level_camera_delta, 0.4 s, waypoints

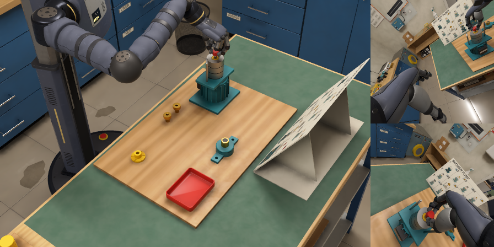R 71 1037 1410, 0 100 0, 98 0 -21, 12, tips 15 33 124, 24 60 125, 6 61 125, -10 41 57, -21 41 52. L 12 930 1802, 0 100 0, -89 0 45, 96, tips 15 12 123, 21 -106 124, 4 -106 125, -13 -107 122, -28 -104 102. Base. Camera 1261, -2 70 71, 100 3 0

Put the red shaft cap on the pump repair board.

R491463488500500500488t501512496i499494498m500494497r499503498l500501499 L500500500 B500500500
